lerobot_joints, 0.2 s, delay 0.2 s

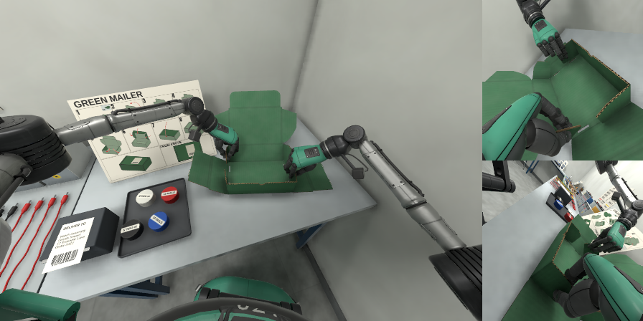R joints 42 33 -34 83 88 -80 -81, 501 -117 40, 12 19 -97, -21 96 16, 0, tips 18 39 123, 22 51 126, 5 49 124, -10 40 60, -18 32 70. L joints 84 44 -91 83 106 -55 -49, 539 129 68, 1 8 -100, -19 98 8, 0, tips 16 -39 124, 24 -50 125, 7 -51 124, -10 -41 57, -22 -41 52. Torso joints 259. Base. Head 8 42. Camera 126 12 511, 66 10 -74, 14 -99 -1
{"right_j1.pos": 41.6, "right_j2.pos": 33.0, "right_j3.pos": -34.0, "right_j4.pos": 83.4, "right_j5.pos": 88.1, "right_j6.pos": -80.5, "right_j7.pos": -80.9, "right_grip.pos": 0, "right_thumb_x.pos": 18.0, "right_thumb_y.pos": 39.4, "right_thumb_z.pos": 122.6, "right_index_x.pos": 22.5, "right_index_y.pos": 51.3, "right_index_z.pos": 126.0, "right_middle_x.pos": 4.8, "right_middle_y.pos": 49.4, "right_middle_z.pos": 124.1, "right_ring_x.pos": -9.9, "right_ring_y.pos": 40.1, "right_ring_z.pos": 59.8, "right_little_x.pos": -18.4, "right_little_y.pos": 32.3, "right_little_z.pos": 69.9, "left_j1.pos": 84.1, "left_j2.pos": 43.9, "left_j3.pos": -90.6, "left_j4.pos": 83.0, "left_j5.pos": 105.6, "left_j6.pos": -55.3, "left_j7.pos": -48.7, "left_grip.pos": 0, "left_thumb_x.pos": 15.6, "left_thumb_y.pos": -38.6, "left_thumb_z.pos": 123.5, "left_index_x.pos": 23.7, "left_index_y.pos": -49.7, "left_index_z.pos": 125.5, "left_middle_x.pos": 7.1, "left_middle_y.pos": -51.2, "left_middle_z.pos": 124.1, "left_ring_x.pos": -9.8, "left_ring_y.pos": -41.4, "left_ring_z.pos": 57.1, "left_little_x.pos": -21.7, "left_little_y.pos": -41.0, "left_little_z.pos": 51.7, "t1.pos": 259.2, "forward.pos": 0.0, "left.pos": 0.0, "turn_left.pos": 0.0, "pan.pos": 8.0, "tilt.pos": 42.1}

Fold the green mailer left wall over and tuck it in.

{"right_j1.pos": 41.1, "right_j2.pos": 33.0, "right_j3.pos": -34.0, "right_j4.pos": 83.2, "right_j5.pos": 87.9, "right_j6.pos": -80.0, "right_j7.pos": -81.5, "right_grip.pos": 0, "right_thumb_x.pos": 20.3, "right_thumb_y.pos": 71.4, "right_thumb_z.pos": 105.1, "right_index_x.pos": 18.1, "right_index_y.pos": 30.4, "right_index_z.pos": 115.6, "right_middle_x.pos": 4.7, "right_middle_y.pos": 34.8, "right_middle_z.pos": 114.3, "right_ring_x.pos": -10.0, "right_ring_y.pos": 40.1, "right_ring_z.pos": 60.2, "right_little_x.pos": -17.6, "right_little_y.pos": 32.7, "right_little_z.pos": 70.0, "left_j1.pos": 83.5, "left_j2.pos": 52.6, "left_j3.pos": -96.4, "left_j4.pos": 103.1, "left_j5.pos": 77.6, "left_j6.pos": -38.4, "left_j7.pos": -32.4, "left_grip.pos": 0, "left_thumb_x.pos": 20.2, "left_thumb_y.pos": -74.0, "left_thumb_z.pos": 103.2, "left_index_x.pos": 17.6, "left_index_y.pos": -29.7, "left_index_z.pos": 115.3, "left_middle_x.pos": 4.9, "left_middle_y.pos": -36.0, "left_middle_z.pos": 113.9, "left_ring_x.pos": -9.9, "left_ring_y.pos": -42.2, "left_ring_z.pos": 56.0, "left_little_x.pos": -21.3, "left_little_y.pos": -40.9, "left_little_z.pos": 51.7, "t1.pos": 258.6, "forward.pos": 0.2, "left.pos": -0.1, "turn_left.pos": 0.0, "pan.pos": 8.0, "tilt.pos": 42.1}
